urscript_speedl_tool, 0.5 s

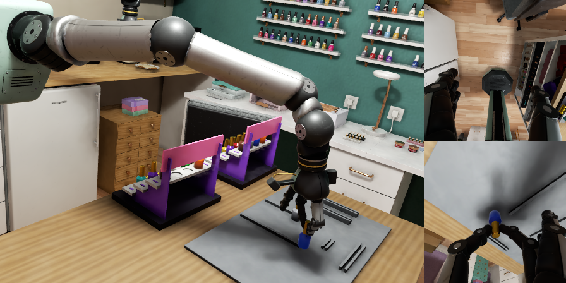R 280 438 730, 17 98 3, -23 1 97, 9, tips 0 -13 145, 23 87 142, 0 13 146, -23 85 142. L -312 239 1541, 0 100 0, 79 0 -62, 126, tips 0 76 145, 23 -74 147, 0 -74 147, -23 -74 147. Base. Camera 1397, 5 34 94, 99 -14 0

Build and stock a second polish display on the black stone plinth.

speedl(in_tool([0.035, 0.067, -0.126, 0.02, 0.01, 0.12]), a=5) # right
rq_move(255) # right
set_thumb([0.000, 0.000, 0.000]) # right
set_index([0.000, 0.000, 0.000]) # right
set_middle([0.000, 0.000, 0.000]) # right
set_ring([0.000, -0.013, 0.005]) # right
speedl(in_tool([0.000, 0.000, 0.000, 0.00, 0.00, 0.00]), a=5) # left
rq_move(0) # left
set_thumb([0.000, 0.000, 0.000]) # left
set_index([0.000, 0.000, 0.000]) # left
set_middle([0.000, 0.000, 0.000]) # left
set_ring([0.000, 0.000, 0.000]) # left
set_base([0.000, 0.000, 0.000])
